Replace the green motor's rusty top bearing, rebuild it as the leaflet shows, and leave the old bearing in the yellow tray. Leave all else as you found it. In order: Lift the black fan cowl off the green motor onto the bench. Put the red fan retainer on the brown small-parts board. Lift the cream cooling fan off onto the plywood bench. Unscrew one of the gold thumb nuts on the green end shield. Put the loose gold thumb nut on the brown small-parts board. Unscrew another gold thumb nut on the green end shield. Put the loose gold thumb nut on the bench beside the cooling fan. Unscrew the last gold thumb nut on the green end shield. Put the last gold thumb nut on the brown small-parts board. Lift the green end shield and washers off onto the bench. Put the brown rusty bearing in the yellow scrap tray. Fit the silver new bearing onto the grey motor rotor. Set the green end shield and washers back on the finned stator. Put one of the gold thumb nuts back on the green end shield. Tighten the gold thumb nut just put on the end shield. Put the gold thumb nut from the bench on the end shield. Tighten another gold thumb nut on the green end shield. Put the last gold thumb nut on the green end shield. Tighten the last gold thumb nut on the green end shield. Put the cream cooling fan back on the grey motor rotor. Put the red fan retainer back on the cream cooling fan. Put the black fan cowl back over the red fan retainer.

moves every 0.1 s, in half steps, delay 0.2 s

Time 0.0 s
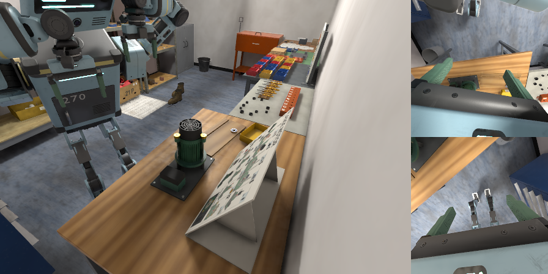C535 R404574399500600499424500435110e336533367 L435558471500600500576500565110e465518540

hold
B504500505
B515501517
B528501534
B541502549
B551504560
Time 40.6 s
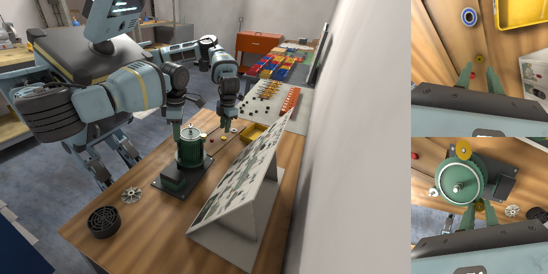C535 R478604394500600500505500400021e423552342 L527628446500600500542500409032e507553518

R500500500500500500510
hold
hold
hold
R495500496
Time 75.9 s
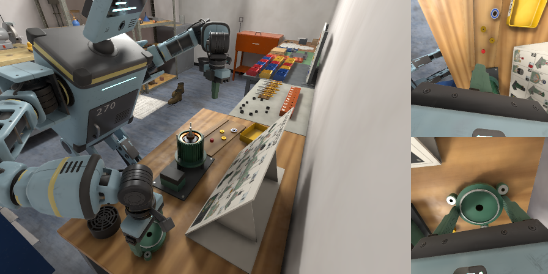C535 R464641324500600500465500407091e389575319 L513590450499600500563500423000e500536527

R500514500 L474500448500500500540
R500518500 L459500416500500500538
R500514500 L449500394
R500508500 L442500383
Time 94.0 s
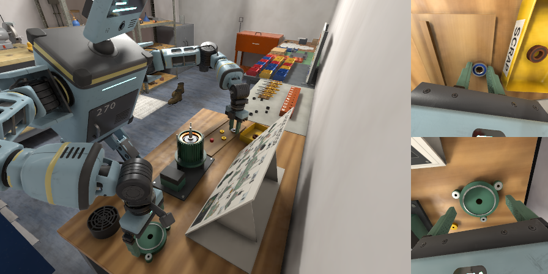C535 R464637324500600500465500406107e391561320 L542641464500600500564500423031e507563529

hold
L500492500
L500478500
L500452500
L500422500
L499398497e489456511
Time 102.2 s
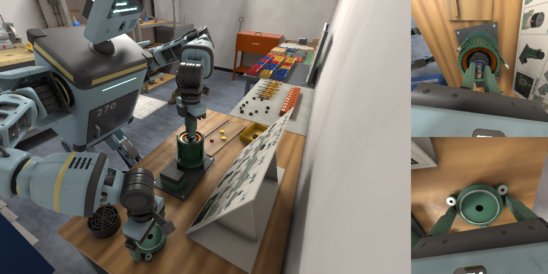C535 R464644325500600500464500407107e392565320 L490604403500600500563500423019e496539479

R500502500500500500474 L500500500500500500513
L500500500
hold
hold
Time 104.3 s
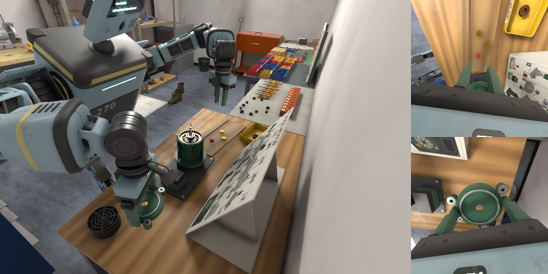C535 R465608327500600501485501401091e389550322 L521598452499600500569500428032e502542527

R513456538500486500500 L510614517e510542506
R513460542500486500500 L504610506501498498500
R514470545500486500500 L501588503501498498500
R517472548500486500500 L500560500
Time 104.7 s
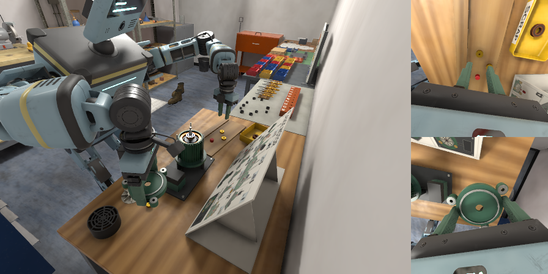C535 R467597334500600500496500400091e392546324 L526622461499600500572501430032e504551533

R517478553500486500500e527482518 L500528500
R516482554500486500500e526480520
R516488554500486500500e526482520
R518492555500486500500
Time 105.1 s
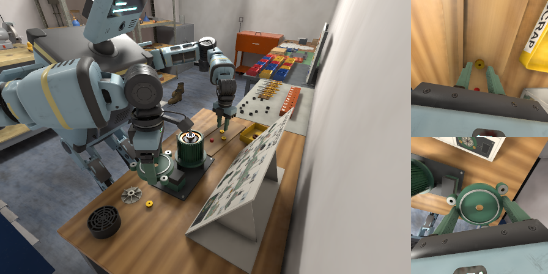C535 R471591345500600500507500400091e397542327 L526636461500600500572501431032e505557531

R518496555500486500500 L500500500
R518500555502486501500
R518498555502486501500
R518498555500486500500
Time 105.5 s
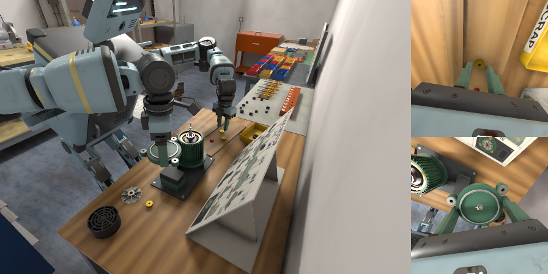C535 R475590356500600500517500402091e403540331 L526636461500600500572500431032e505557531

R517500557500486500500
R516500556501486498500e529490525
R516498554501486498500
R518498555500486500500
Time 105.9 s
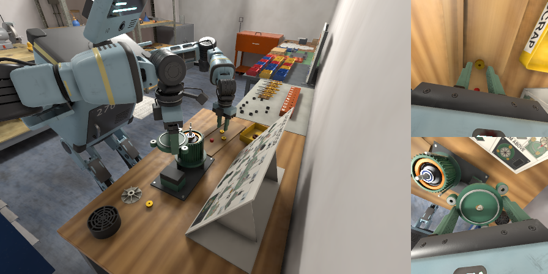C535 R479590369499600500528500404091e410539336 L526636461500600500572500431032e505557531

R518500555500486500500
R518500555500486500500
R518500555500486500500
R517500557500486500500
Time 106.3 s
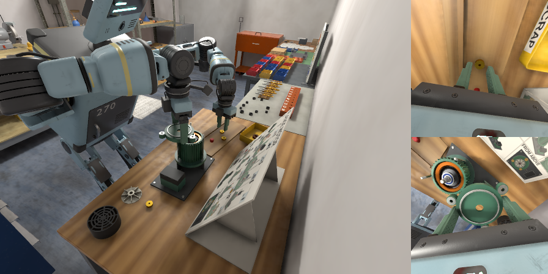C535 R483590381500600500538500408091e417538342 L526636461500600500572500431032e505557531

R518500555500486500500e529494536
R517500553500486500500e526492537
R513508547501488498500
R511520537500492500500
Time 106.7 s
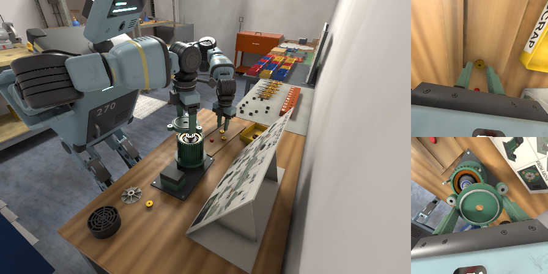C535 R487590393499600500548500412091e424537350 L526636461500600500572500431032e505557531

R508526523
R504526510
R501516503
hold
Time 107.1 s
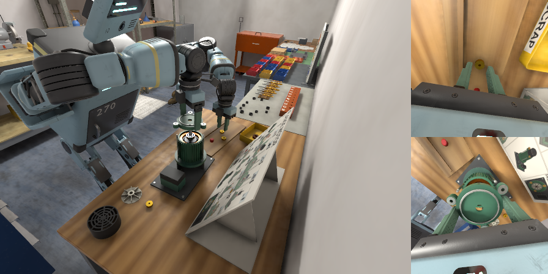C535 R489594401499600500553500415091e429539355 L526636461500600500572500431032e505557531

hold
hold
R500506500 L500512500500488500500
R500514500 L500522500500478500500
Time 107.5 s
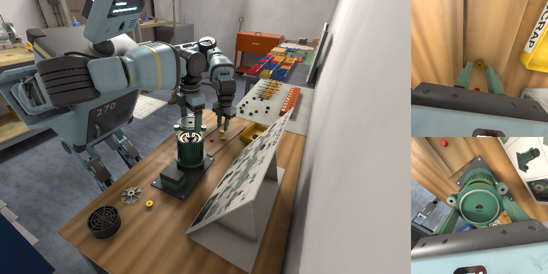C535 R489596401500600500553500415091e429540355 L526636461500600500572500431032e505557531

R500520500 L500526500500482500500
R500520500501500498500 L500522500
R500522500 L498514499
R500520500
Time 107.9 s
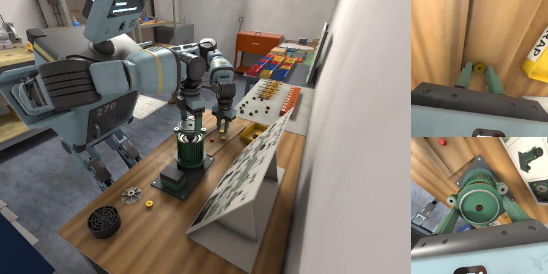C535 R489599402500600500553500415091e430541354 L526640461500600500580500440032e506559531

R499512502
hold
hold
R501500498
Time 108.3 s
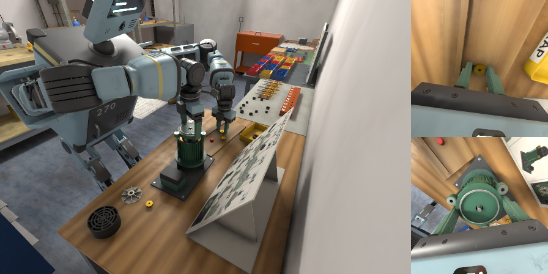C535 R489603402500600500553500415091e430543354 L526641461500600500580500439032e506560530

R503502499
R503504499
R500506500
R500508500
R500508500
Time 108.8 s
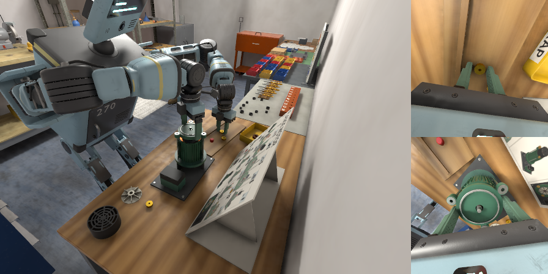C535 R490603402500600500554500416091e430544354 L526641461500600500580500439032e506560530

R500508500
R500508500
R500506500
hold
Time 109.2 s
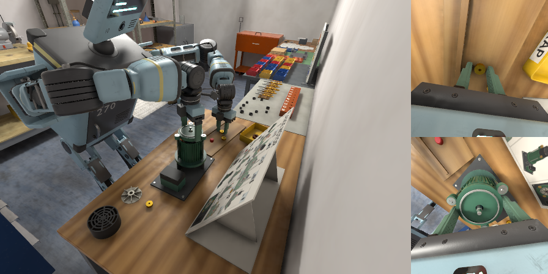C535 R490605402500600500553500415091e430545353 L526641461500600500580500439032e506560531

hold
hold
R500506500
R500514500
R500520500e502502501
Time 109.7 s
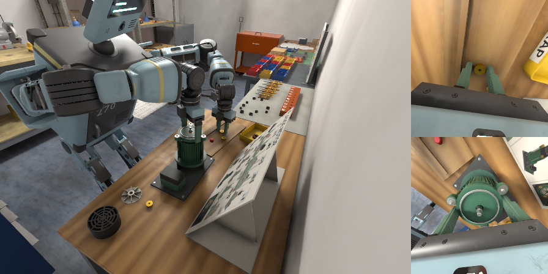C535 R490606402500600500553500415091e430545353 L526641461500600500580500439032e506560531

R500522500
R500526500
R500534500
R501536498
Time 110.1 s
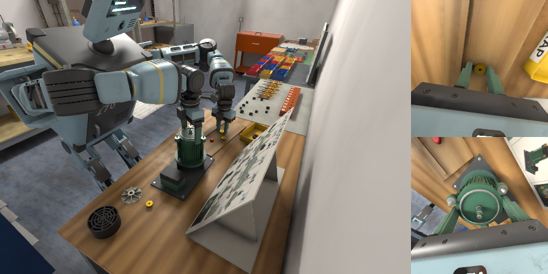C535 R490608402500600500553500415091e431545353 L526641461500600500580500439032e506559530

R501534498
R501522498
R500510500
R500500500
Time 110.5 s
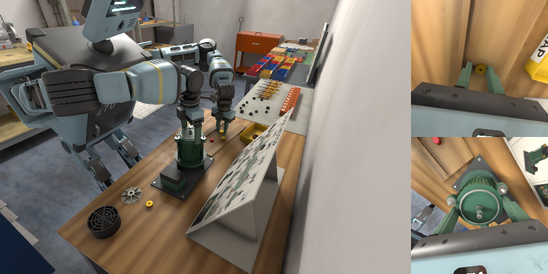C535 R490608402501600501553500415091e430545353 L526641461500600500580500439032e506560530

R500494500 L503500499
R500492500
hold
hold
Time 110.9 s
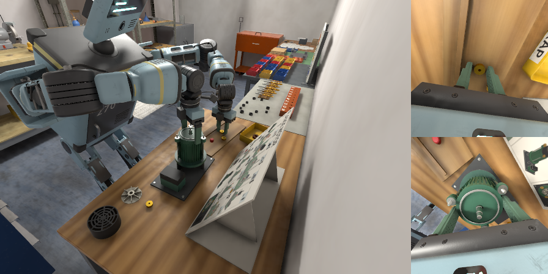C535 R490608402501600500553500415091e430545353 L526641461500600500580500439032e506560530

R500498500500500500500
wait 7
R500500500500500500515 L500500500500500500486
hold
hold
hold
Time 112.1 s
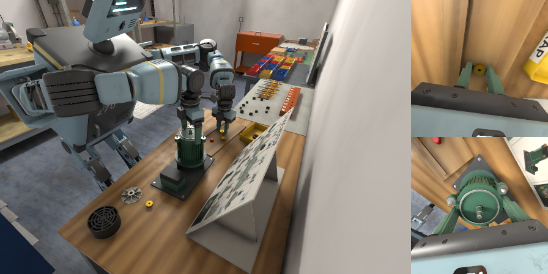C535 R490608402501600500553500415097e431545353 L526641461500600500580500439031e506560530

R500496500 L500496500
R500478500 L500482500500500500494
R500456500 L500462500
R496434498 L500430500
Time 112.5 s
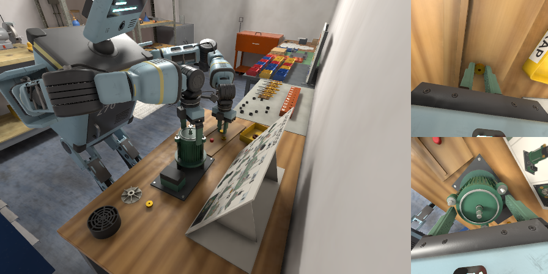C535 R490607402500600500553500415106e430545353 L526640461500600500580500439022e506560530

R491424490499504502500 L500402500500498500500
R477440467499516502500 L498382495500496500500e486450507
R462466439500528500500e451476456 L495376487499494502500e486444496
R446488415500534500500e432484435 L488374467499494502500
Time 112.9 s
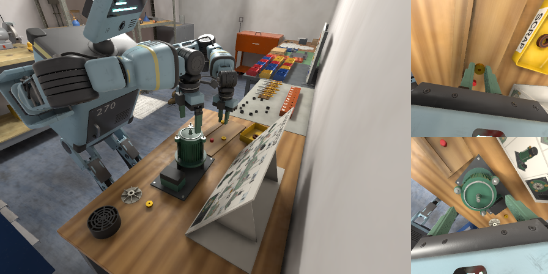C535 R488593400500600500551500414106e428540354 L526623461500600500580500440022e504554533

R437498400500538500500e420494428 L480386444500494500500
R435504395500538500500e417506429 L470408421502494501500
R434508397500538500500e413510434 L463428402502494501500
R436524400500538500500e414518441 L458454387500494500500
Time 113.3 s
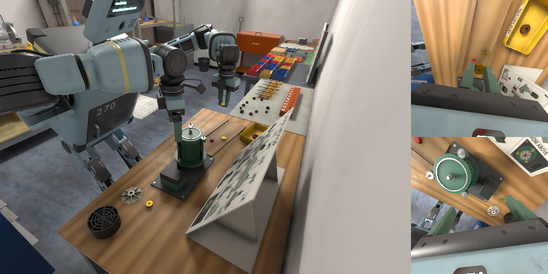C535 R476590381501600500526500404106e414536341 L523597452500600499583500444022e502542528

R440546406501538503500e420530447 L455476379500494500500
R450572421501538503500e435536458 L453492379500494500500
R461592436499540502500e451542467 L454498377498494499500
R476608460498540499500e473546476 L455502379498494499500
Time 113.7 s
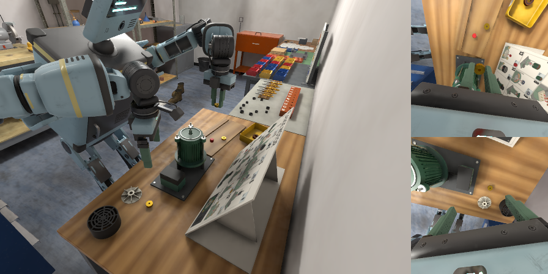C535 R463598360500600501498501400106e396541327 L514588427500600501585501448022e501535506

R488616478500536500500e494546484 L457506389499494502500
R496618490500532500500e510546491 L467522413
R499610497500528500500e517542496 L481540442498496499500
R499584502498516499500 L492542473
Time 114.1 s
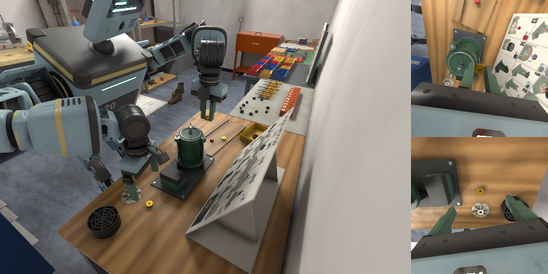C535 R458622352500600501469501405106e389550322 L504589402499600500588501452022e495535481

R499554502 L498536495
R502524501 L499518502
hold
hold
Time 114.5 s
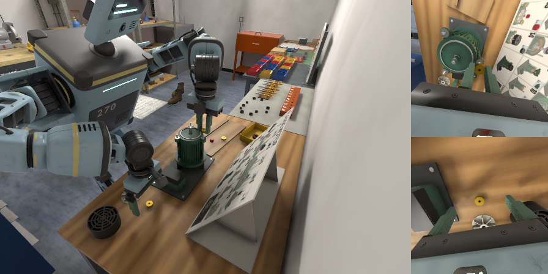C535 R457638352500600500460500408106e392558321 L502598396500600500588500453022e493540473

R500498500500500500460 L500500500
R500498500500500500460
R500500500500500500460
R500500500500500500460
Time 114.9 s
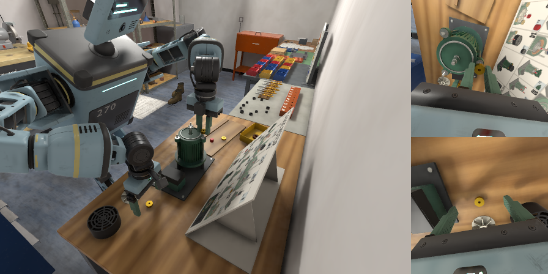C535 R457638352500600500460500408092e392558321 L502598396500600500588500453022e494540473

R500500500500500500461
hold
hold
hold
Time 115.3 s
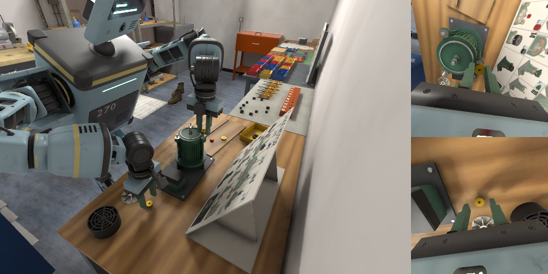C535 R457638352500600500460500408034e392558321 L502598396500600500588500453022e494540473

hold
L500506500
L502514501
L502520501
L500520500
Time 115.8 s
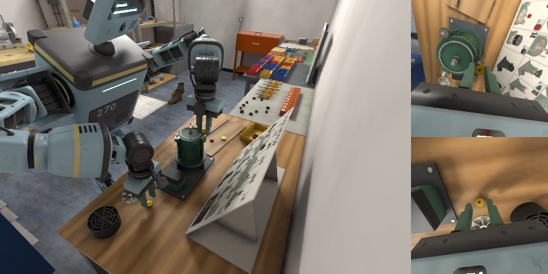C535 R457638352500600500460500408031e392558321 L502599396500600500588500453022e494540473

L500516500500530500500
L500506500500574500500
L502502501500600500500
L502502501498608499500
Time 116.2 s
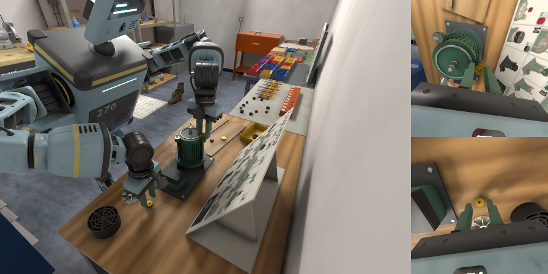C535 R457638352500600500460500408031e392558321 L502602396500600500579500439022e495542473

L502502501498582499500
L502502501498538499500
hold
hold
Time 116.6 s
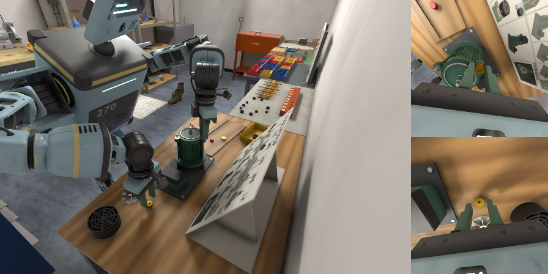C535 R457638352500600500460500408031e392558321 L502602396499600500526500403022e496546473

L502502501500500500510
hold
hold
hold
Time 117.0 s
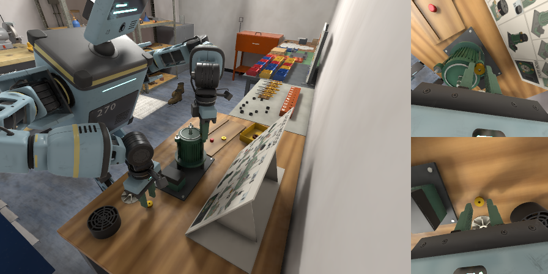C535 R457638352500600500460500408031e392558321 L502602396499600500524501403030e496546473

R500502500 L503500499
R500512500500496500500 L515500495
R499522502500494500500 L526500489
R500526500 L527500481
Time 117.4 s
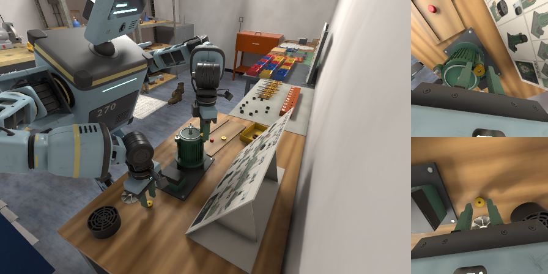C535 R458639352500600500460500408031e392559321 L503602396499600500524500403032e496546474

R500522500 L520500474
R501514498 L508500464
R499506497 L493500465
L478500474
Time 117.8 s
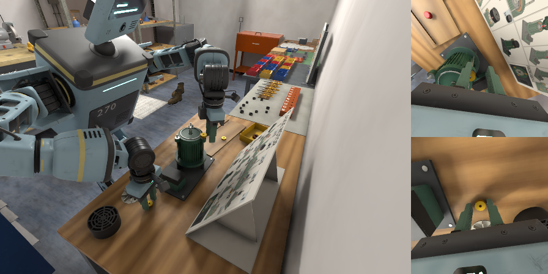C535 R458643353500600500462500407031e393561321 L508602393499600500524501403032e495548469

L466500482
L457500489
L460500498500498500500
L469500513
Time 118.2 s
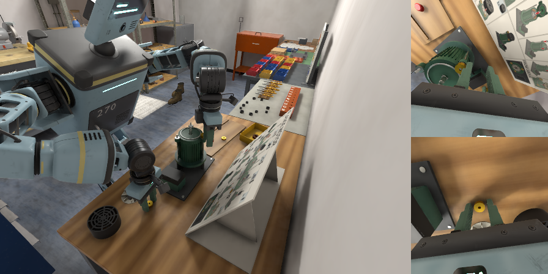C535 R458644352500600500462500407031e393561321 L505602387500600500524500403031e492549464

L478500528
L492500536
L505498535
L522498526
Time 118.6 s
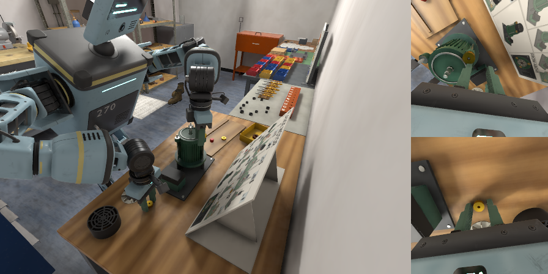C535 R457644352500600500462500407031e393561321 L498603390500600499525499403031e493547467

L537498520
L544498509
L537500500
L529500488
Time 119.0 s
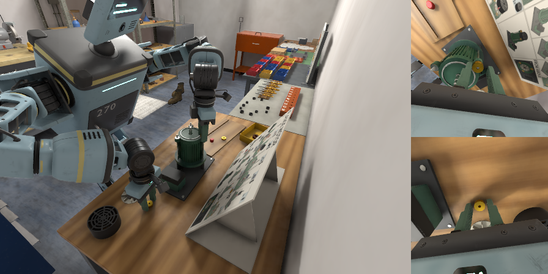C535 R457643353500600500462500407031e393561321 L502603395499600500525500403032e496547472

L521500474
L506500464
L493500465
L480500474
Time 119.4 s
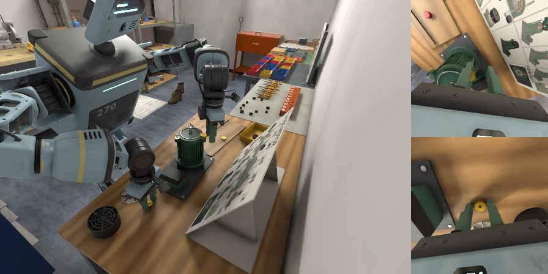C535 R458644353500600500462500407031e393561321 L508603393500600500525500403032e495549469

L466500482
L457500489
L460500498
L467500512
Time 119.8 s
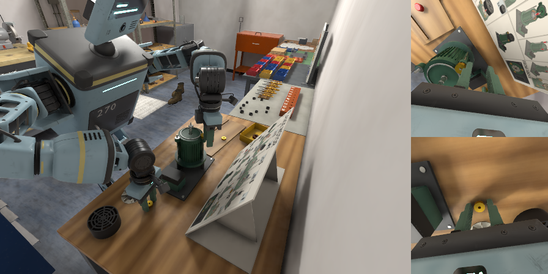C535 R458644352500600500462500407031e393561321 L505603387500600500525500403031e492549464

L476500527
L490500535e515486532
L504500536e515486532
L520500534
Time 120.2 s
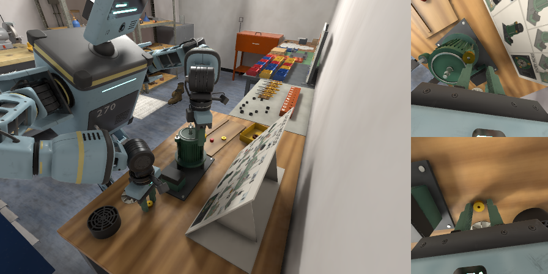C535 R457644352500600500462500407031e393561321 L498603390500600499525499403031e493548467

L532500528
L522498515
hold
hold
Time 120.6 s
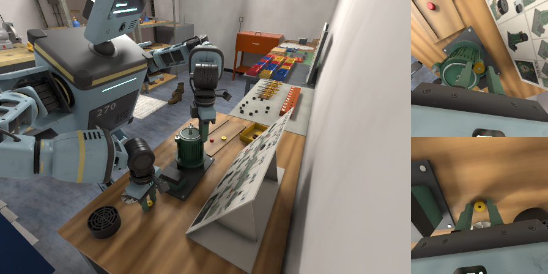C535 R458644353500600500462500407031e393561321 L502603396500600500525500403032e496546473

hold
L500502500500500500483
hold
hold
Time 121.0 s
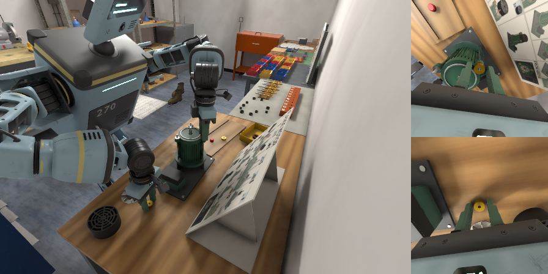C535 R457644352500600500462500407031e393561321 L502603396500600500525500403032e496546473

L500500500
L500500500500512500500
L500500500500552500500
L500500500498590499490
